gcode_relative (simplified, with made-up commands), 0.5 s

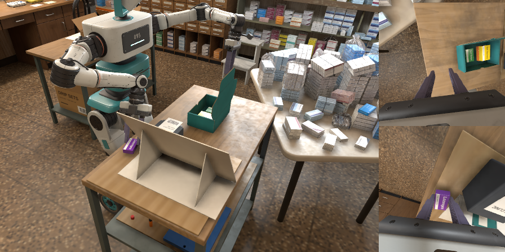R 369 -341 40, 14 -43 -89, 95 32 0, 44. L 522 293 171, 1 -21 -98, 5 -98 21, 45. Base. Camera 1050 -1058 811, -40 71 -58, 86 51 3

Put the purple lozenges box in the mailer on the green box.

T1 G91 G1 X-0.5 Y73.6 Z86.2 A0.9 B0.1 C6.1 S42.5
